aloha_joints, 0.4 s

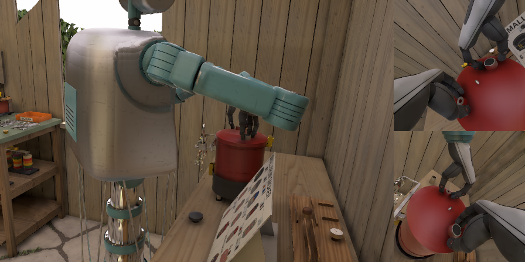R joints 71 45 -79 127 42 -76 60, 425 -113 1081, 2 -1 -100, 92 38 1, 38, tips 15 20 124, 21 73 125, 4 73 125. L joints 51 15 -51 105 35 -84 24, 473 -4 1082, 2 -2 -100, -79 62 -3, 29, tips 15 -25 124, 21 -69 125, 4 -69 126. Torso joints 439. Base. Camera -324 -962 1401, 51 82 -27, 86 -52 6
[0.884, 0.256, -0.893, 1.824, 0.613, -1.465, 0.412, 0.30, 0.015, -0.025, 0.124, 0.021, -0.069, 0.125, 0.004, -0.069, 0.126, 1.232, 0.785, -1.382, 2.218, 0.733, -1.323, 1.041, 0.39, 0.015, 0.020, 0.124, 0.021, 0.073, 0.125, 0.004, 0.073, 0.125, 0.439, 0.000, 0.000, 0.000]

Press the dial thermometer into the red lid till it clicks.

[0.908, 0.250, -0.880, 1.834, 0.632, -1.498, 0.417, 0.30, 0.015, -0.024, 0.124, 0.021, -0.068, 0.125, 0.004, -0.069, 0.126, 1.280, 0.788, -1.385, 2.229, 0.777, -1.336, 1.048, 0.40, 0.016, 0.020, 0.124, 0.021, 0.073, 0.125, 0.004, 0.073, 0.125, 0.440, 0.000, 0.000, 0.000]
